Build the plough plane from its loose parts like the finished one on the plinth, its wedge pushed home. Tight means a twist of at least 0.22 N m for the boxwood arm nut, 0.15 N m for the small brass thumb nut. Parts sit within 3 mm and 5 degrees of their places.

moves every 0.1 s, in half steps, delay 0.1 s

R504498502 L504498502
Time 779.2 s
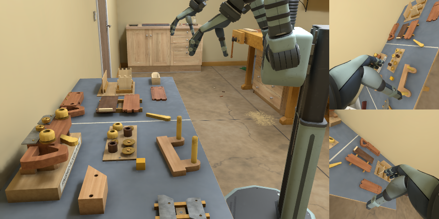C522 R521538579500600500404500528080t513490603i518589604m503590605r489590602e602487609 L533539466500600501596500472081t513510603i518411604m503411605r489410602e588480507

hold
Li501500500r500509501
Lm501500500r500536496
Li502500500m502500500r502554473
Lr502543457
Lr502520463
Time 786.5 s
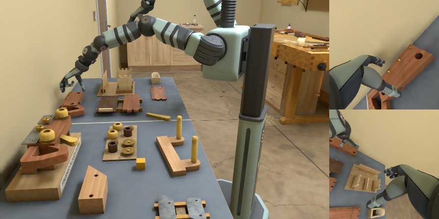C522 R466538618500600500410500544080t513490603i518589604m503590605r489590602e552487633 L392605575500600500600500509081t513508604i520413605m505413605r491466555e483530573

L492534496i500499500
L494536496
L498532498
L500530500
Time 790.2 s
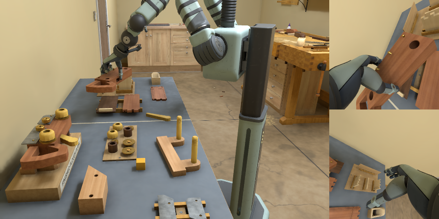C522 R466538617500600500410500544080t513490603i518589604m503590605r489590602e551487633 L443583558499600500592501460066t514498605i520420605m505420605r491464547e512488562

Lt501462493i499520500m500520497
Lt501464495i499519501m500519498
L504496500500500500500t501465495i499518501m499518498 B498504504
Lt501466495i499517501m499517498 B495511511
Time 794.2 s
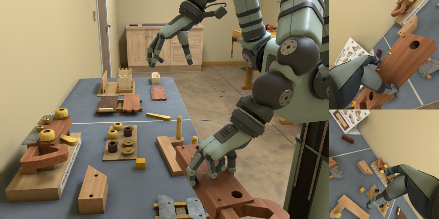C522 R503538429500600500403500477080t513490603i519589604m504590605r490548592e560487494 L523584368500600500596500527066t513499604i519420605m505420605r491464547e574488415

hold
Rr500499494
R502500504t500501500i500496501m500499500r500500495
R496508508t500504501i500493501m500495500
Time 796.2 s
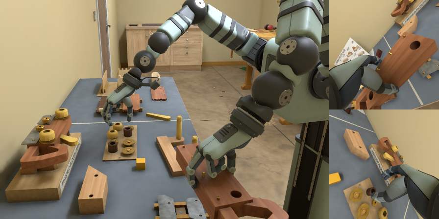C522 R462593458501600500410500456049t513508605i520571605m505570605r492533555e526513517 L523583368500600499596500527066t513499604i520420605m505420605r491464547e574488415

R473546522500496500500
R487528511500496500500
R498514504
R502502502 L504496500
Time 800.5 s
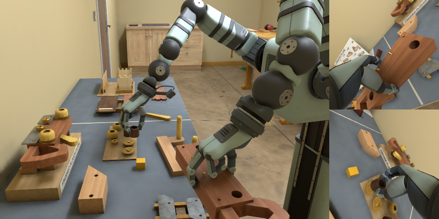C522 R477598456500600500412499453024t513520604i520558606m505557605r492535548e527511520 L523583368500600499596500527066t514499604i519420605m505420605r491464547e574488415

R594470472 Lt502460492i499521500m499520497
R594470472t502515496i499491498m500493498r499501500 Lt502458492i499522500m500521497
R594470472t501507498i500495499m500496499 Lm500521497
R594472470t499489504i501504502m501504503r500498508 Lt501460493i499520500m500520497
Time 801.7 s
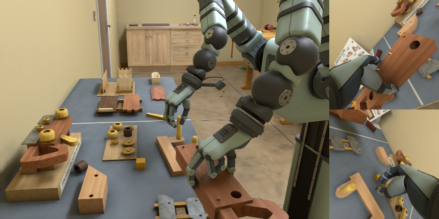C522 R509588445500600500412500453015t512526604i520553606m506553605r491534555e539497510 L523584368500600499596500527066t513498604i520420605m505420605r491464547e574488414

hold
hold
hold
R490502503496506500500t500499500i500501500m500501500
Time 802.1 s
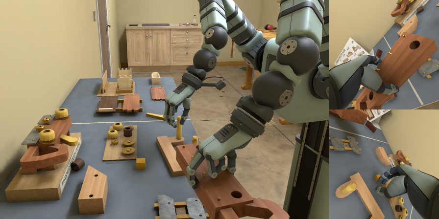C522 R509588445500600500412500453015t512526604i520553606m506553605r491534555e539497510 L523583368500600499596500527066t513498604i520420605m505420605r491464547e574488414

R474504506490512501500t500496500i500504500m500504500
R447508509480522501500t500492501i500507500m500508500
R423512509472532500500t500490500i500510500m500510500
R407518512468540502500t500490500i500509500m500509500
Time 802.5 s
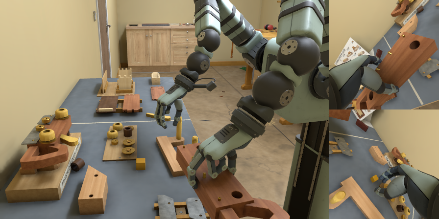C522 R501589446499599489407495464025t512520605i520558606m506559605r491534555e536499512 L523583368500600500596500527066t513498604i520420605m505420605r491464547e574488414

R399520514466544502500
R397520512464546502500
R399518512462546502500
R399520512462546502500
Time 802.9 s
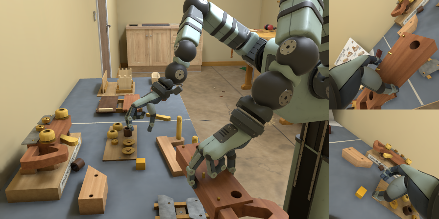C522 R478594447491594466401489499040t512513604i520566606m506566605r491534555e528509515 L523584368500600499596500527066t513498604i520420605m505420605r491464547e574488414

R399520512464544504500e466566498
R397520512464546504500e468570492
R401522510464544502500
R411524506468540502500
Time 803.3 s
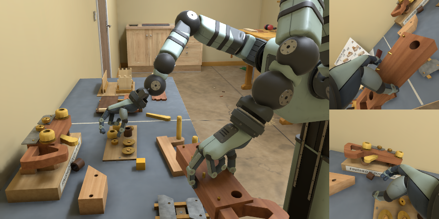C522 R455598449474581448407493535041t512512604i520566606m506566605r491534555e521522515 L523583368500600499596500527066t513498604i520420605m505420605r491464547e574488415

R428526505474534502500
R452530501482522501500
R472534498488512501500
R488536495
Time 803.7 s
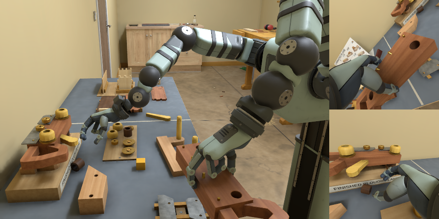C522 R440605450462572442416500554041t512512604i520566606m506566605r491534555e518535510 L523584368500600499596500527066t513498604i520420605m505420605r491464547e574488415

R496532498
R500524498
R502514500
R502506500
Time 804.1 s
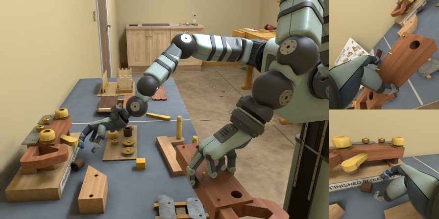C522 R439611449461571441417500555041t512512604i520566606m506566605r491534555e517541507 L523583368500600499596500527066t513498604i520420605m505420605r491464547e574488415

R502500502
hold
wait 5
R502496504
hold
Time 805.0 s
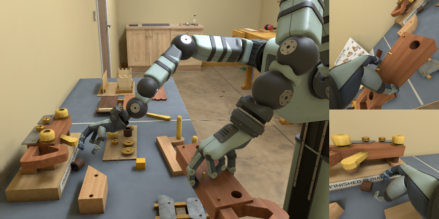C522 R439612449461571441417500555041t512512604i520566606m506566605r491534555e517542507 L523583368500600499596500527066t513498604i520420605m505420605r491464547e574488415

hold
hold
R502500498504502504500t501504500i500498500m499498500
R500502494509502509500t501508499i500496499m499496499r500500498
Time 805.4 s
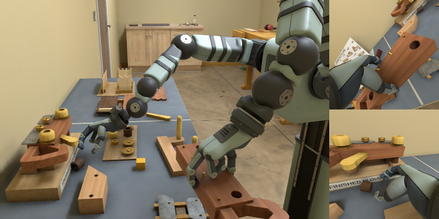C522 R439612449461571441417500555041t512512604i520566606m506566605r491534555e517541507 L523583368500600499596500527066t513498604i520420605m505420605r491464547e574488415

R499502488517502513500t500501500i500499500m500499500r501500500
R497502484523502519500r500500501
R497506482525502522500r500500501
R497506484527504522500
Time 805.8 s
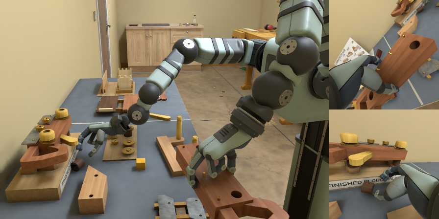C522 R437613446452573452419482555037t513515604i520564605m505564605r492534555e519544500 L523583368500600499596500527066t513498604i520420605m505420605r491464547e574488415

R497504484527504524500
R497504484527502524500
R497506484525502522500
R497506484523504519500
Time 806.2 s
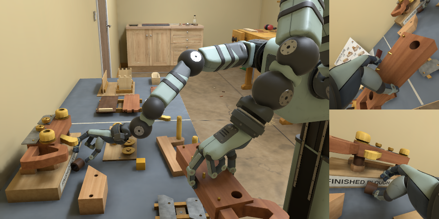C522 R435614443439572468424458551038t512514604i520565606m506564605r492534556e523551487 L523584368500600499596500527066t513498604i520420605m505420605r491464547e574488415

R499508488515502515500
R501510492509502509500
R500512496504500504500
R502512498 Lt502461493i500520500m499520497
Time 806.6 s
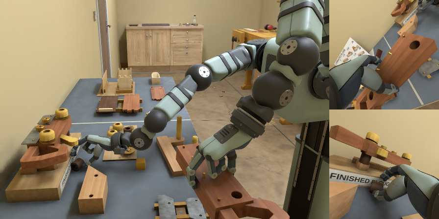C522 R434617440432569477430447547038t512514604i520565606m506564605r492534556e529562479 L523584368500600500596500527066t513498604i520420605m505420605r491464547e574488415

R502512500e508524497
R502512500t500502500i500499500m500498500e502522504
Rt500505500i499500500m500495500
Rt500505500m500495500
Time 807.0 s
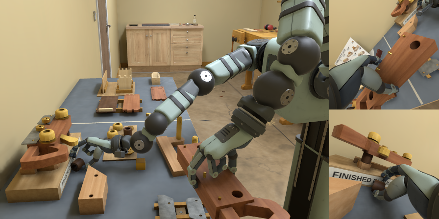C522 R434617439431568477430445547038t512515604i521569606m506563605r492534556e530566478 L523583368500600499596500527066t513499604i520420605m505420605r491464547e574488415

R502508504t500504500i499499500m500495500
Rt500502500m500499500e491500513
R502506506498498498500t501506499i499495500m500498499r500500498
R500506506498496498500i499494500
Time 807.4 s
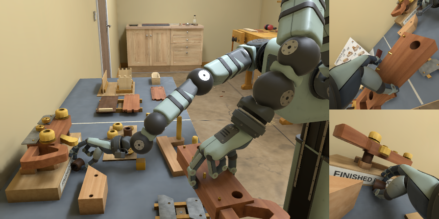C522 R434618439431568477430445546035t512518605i521571605m506560606r492534555e529566479 L523584368500600500596500527066t513499604i520420605m505420605r491464547e574488414

Rr500500497
Lt502462494i499519501m499519498
Rr500500498
Rr500500498
Lt502460492i499521500m499521497
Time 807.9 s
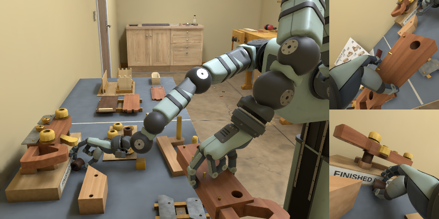C522 R434618439431568475430445545034t513519604i521571605m506559605r492534552e528565481 L523583368500600499596500527066t513498604i520420605m505420605r491464547e574488415

R504504504 Lt502458492
R508504504500500496500r500501498
R512502505 Lt502460493i499520500m499520497
R516502505498500494500t500503499
R518500507495500488500t499503499i498492499m500496499
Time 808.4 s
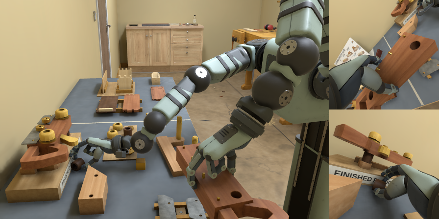C522 R434618439431569476429445545033t513520604i521572606m506560605r492535550e528564482 L523584368500600500596500527066t513498604i520420605m505420605r491464547e574488415

R518500507493500482500t500503499i498494499m499497499
R516500505492500475500t500504500i499496500m499495499
R516500505490500471500t500505500i500498500m499494499r500501499
R516502505490498471500
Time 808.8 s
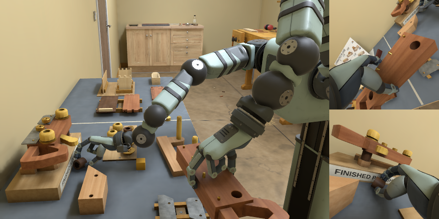C522 R437618440439575473424455548027t513524603i520565605m505561605r492535549e525558485 L523583368500600499596500527066t513498604i520420605m505420605r491464547e574488415

R514504503490498471500t500501500i500499500m500494499
R512506501492498475500
R508500502493500484500m500498499
Rt500499500m500502501
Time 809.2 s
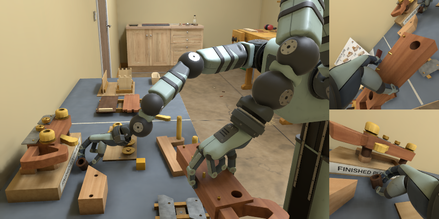C522 R440619440455583467417474549022t513526604i520564605m505557604r492536548e523554489 L523584368500600499596500527066t513498604i520420605m505420605r491464547e574488415

R504494502498498498500t500493501i500502500m500506501r500499503
Rt500489501i500506500m500509501r500498505
Rt500488501i500508500m500509500r500498505
R502498504500498500500t500491500i500505500r500499504
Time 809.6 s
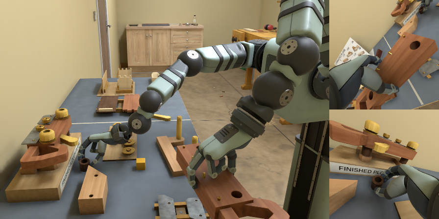C522 R441618440458584466416478549031t513520604i520566605m505562605r492535551e522552490 L523583368500600500596500527066t513498604i520420605m505420605r491464547e574488415

hold
Ri500499500r500500502
Ri500498500
Ri500497500
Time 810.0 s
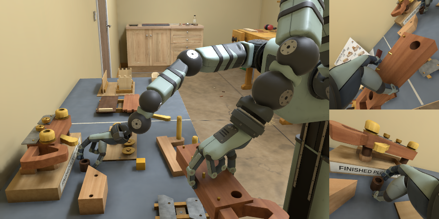C522 R441618440458584465415478549044t513512604i520569605m505568605r492534555e522552490 L523583368500600499596500527066t513498604i520420605m505420605r491464547e574488415

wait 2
R502498502500498498500
R500498500500494496500
R496498500502490492500
R494500500503488488500
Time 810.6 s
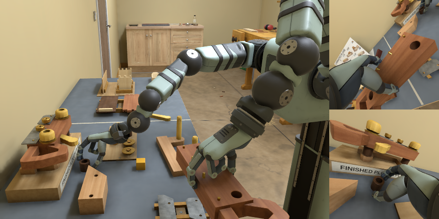C522 R440618439461585465414479546043t513512604i520568605m505568605r492534555e522552491 L523584368500600500596500527066t513498604i520420605m505420605r491464547e574488415

R494498498503486486500
R494498498503486486500
R496498500503490490500
R500500502502494492500t500501500i500498500m500498500
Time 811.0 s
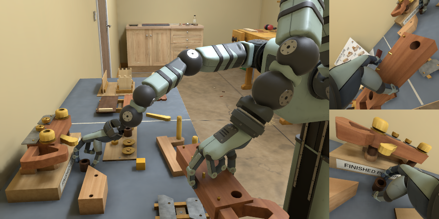C522 R438619438473589463408487537043t513512604i520568605m505568605r492534555e522552490 L523584368500600499596500527066t513498604i520420605m505420605r491464547e574488415

R502498502t500505500i500495500m500495500
R502498502500498500500t500508500i500492500m500492500
Rt500511500i500490500m500490500
R504498504500498500500t500505500i500494500m500495500
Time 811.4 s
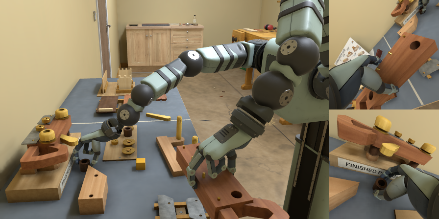C522 R438619438476590464407489535032t513517604i520562605m505562605r492534555e522552489 L523584368500600500596500527066t513498604i520420605m505420605r491464547e574488415

Rt500504499i500499499m500498499r500500499
R504498504500498500500t500510497i499497499m500496498r500500498
Rt501516496i499494499m500494498r500500497
hold
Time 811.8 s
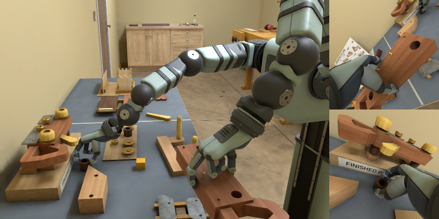C522 R438619438477590464406489533026t513520604i520559605m505559605r492534554e522552490 L523584368500600500596500527066t513498604i520420605m505420605r491464547e574488415

Rt501515496i499491498m500491497r500500498
Rr500500498
Rt501515496r500500498
Rr500500498
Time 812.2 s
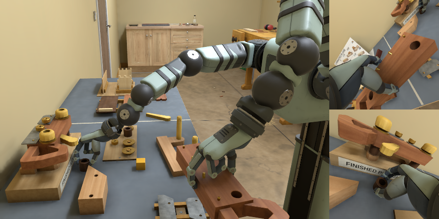C522 R438619438477590464406489533025t513521604i520559605m506559605r492534551e522552490 L523584368500600500596500527066t513498604i520420605m505420605r491464547e574488415

hold
Rr500500498
hold
hold
Rr500501499
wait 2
R510494505498498500500
R516490505r500501499
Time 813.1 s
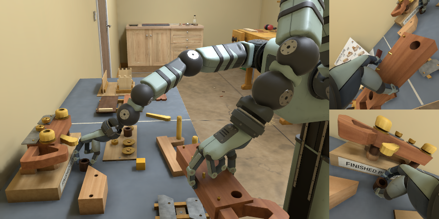C522 R438619438477590464406489533025t513521604i520558605m506559605r492535548e522552490 L523584368500600500596500527066t513498604i520420605m505420605r491464547e574488415

R522480507
R530472506
R536466506
R538462506
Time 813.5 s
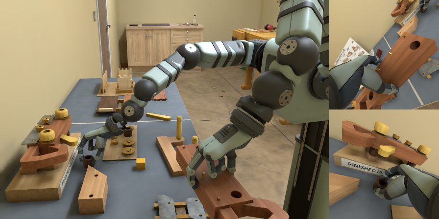C522 R442615439477590463406490533025t513521604i520558605m506559605r492536547e520546495 L523584368500600500596500527066t513498604i520420605m505420605r491464547e574488415

R540458506502498500500
R544456505502494500500
R558460506500488500500
R572464507500484500500
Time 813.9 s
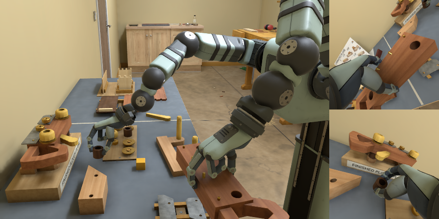C522 R451607439478590463405489531025t513521604i520558605m506559605r492536547e519537501 L523584368500600500596500527066t513498604i520420605m505420605r491464547e574488415

R584466507502480500500
R592470506502478498500
R596472504502478498500
R596474504500476498500
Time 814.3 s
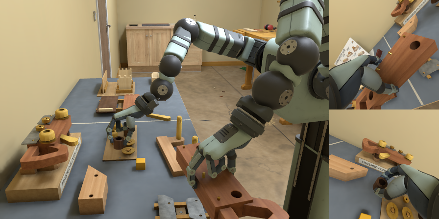C522 R468600440483590461402489517025t513521604i520558605m506559605r492536547e520527510 L523583368500600500596500527066t513498604i520420605m505420605r491464547e574488415

R594474506502476498500
R594474506502476500500
R596472506502478500500
R596472506502478498500
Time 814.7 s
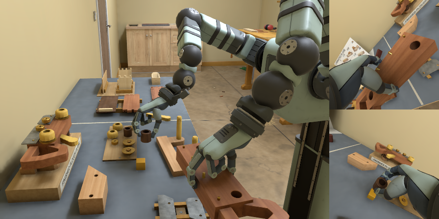C522 R488594440490591459401489499025t513521604i520558605m506559605r492536547e523519517 L523583368500600500596500527066t513498604i520420605m505420605r491464547e574488415

R596474504500476498500e513474517
R594476504500476498500e511478513 Lt503461493i498520500m500520497
R588478506502478500500e512478505
R582484505502480500500
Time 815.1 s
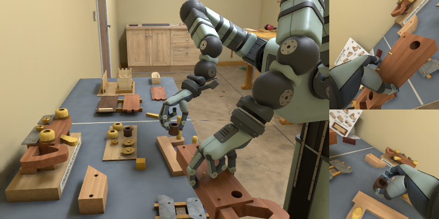C522 R506589441497591459402490484025t513521604i520558605m506559605r492536547e526512520 L523583368500600500596500527066t513499604i520420605m505420605r491464547e574488414

R564492504502484500500
R544500503500490498500
R524504502500496498500
R510506501500498500500
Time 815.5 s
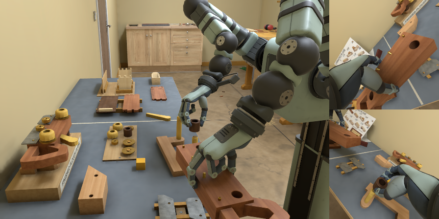C522 R522587441503592460405490471025t513521604i520558605m506559605r492536547e529508519 L523583368500600500596500527066t514499604i519420605m505420605r491464547e574488414

hold
R502500502
hold
hold
hold
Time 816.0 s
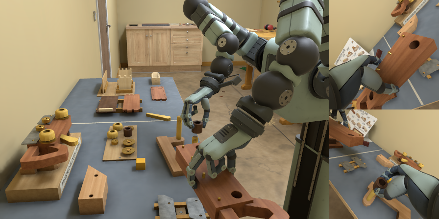C522 R523588441503592460405490470025t513521604i520558605m506559605r492536547e528508518 L523584368500600499596500527066t514499604i519420605m505420605r491464547e574488414

hold
R500500500 Lt502462494m500519498
hold
hold
Lt502461493
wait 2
R502504500
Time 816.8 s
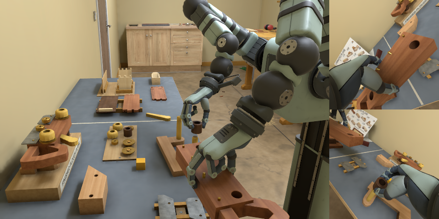C522 R523588441503592460405490470025t513521604i520558605m506559605r492536547e528509518 L523583368500600499596500527066t514499604i519420605m506420605r491464547e574488414

R500512500502502500500
R498522500502504498500
R498530498
R500538500
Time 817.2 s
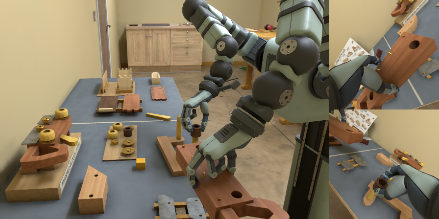C522 R523591440503592461405491471025t513521604i520558605m506559605r492536547e528510515 L523583368500600499596500527066t514499604i519420605m506420605r491464547e574488414

R502548502
R502558502e477550481
R502564502e475558484
R502560502e481554483
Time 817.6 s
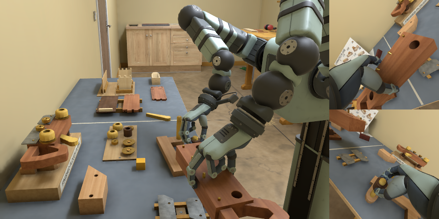C522 R522603440503592461405491472025t513521604i520558605m506559605r492536547e524517511 L523583368500600499596500527066t514499604i519420605m506420605r491464547e574488414

R504552502e485546489 Lt501461493i500520500
R504536502e488536495
R502520502t501512498i500494499m499494499e492524499
Rt500504500i500498500m500498500
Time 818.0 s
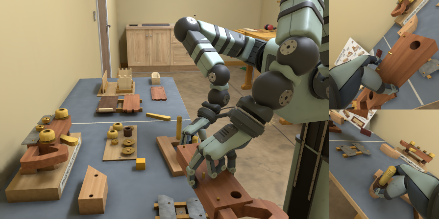C522 R522613440503592461405491472025t513521604i520558605m506559605r492536547e520527509 L523583368500600499596500527066t513498604i521420605m506420605r491464547e574488415

Rt500500499i500501500m500501500 Lt502464495i498519501m499519498
Rt500500499 Lt502465495i498518501m499518498
Rt500500499i499501500 Lt502463495i498519501m499519498
Rt500499500i500501500m500501500 Lt503460493i499521500m499520497
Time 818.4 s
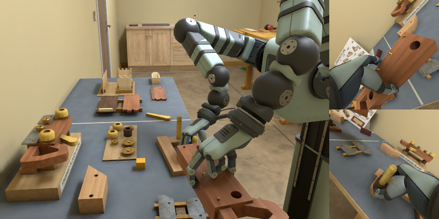C522 R522614440503592461405491472028t513519604i520560605m505560605r492536547e520528509 L523583368500600499596500527066t513499604i520420605m506420605r491464547e574488414

Rt500497500i500503500m500503500 Lt503458492i499522500m499521497
Rt500493501i500506500m500507500r500499502 Lt503457491i499523500m499522497
Rm500505500r500499504
Rt500496500r500499506
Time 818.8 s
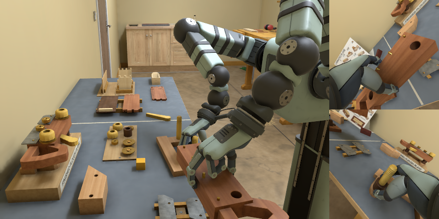C522 R522614440503592461405491472037t513514604i520564605m505565605r492535548e520528509 L523584368500600499596500527066t512499604i520420605m505420605r491464547e574488414

Rt500499500
R502500502500498500500r500499504 Lt504458492i498522500m499521497
Lt503460492i498521500
R502492502r500500502
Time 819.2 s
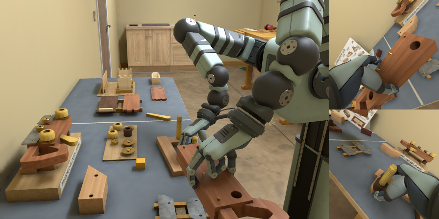C522 R522614440503592461405491471041t513512604i520566605m505566605r492534554e520528509 L523584368500600500596500527066t513499604i520420605m505420605r491464547e574488414

R504482502
R504468502 Lt503462493i499520500m500519497
R504450500 Lt502464495i500519501m500518498
R502434502t500497500i500504500m500504500 Lt502466496i500518501m500517498
